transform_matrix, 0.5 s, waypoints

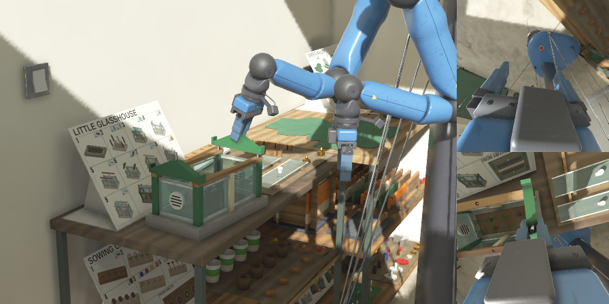R 507 96 205, 31 -18 -93, -52 -86 0, 19. L 212 252 155, 0 0 -100, 0 -100 0, 94. Base. Camera 384 2105 734, 7 -96 -28, -100 -8 1
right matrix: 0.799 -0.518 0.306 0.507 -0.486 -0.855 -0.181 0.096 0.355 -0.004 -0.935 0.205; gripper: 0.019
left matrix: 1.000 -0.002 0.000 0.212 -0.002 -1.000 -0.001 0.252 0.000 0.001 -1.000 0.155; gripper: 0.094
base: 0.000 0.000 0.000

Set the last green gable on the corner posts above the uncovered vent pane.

right matrix: 0.799 -0.518 0.306 0.507 -0.486 -0.855 -0.180 0.096 0.356 -0.005 -0.935 0.194; gripper: 0.000
left matrix: 1.000 -0.002 0.000 0.212 -0.002 -1.000 -0.001 0.251 0.000 0.001 -1.000 0.155
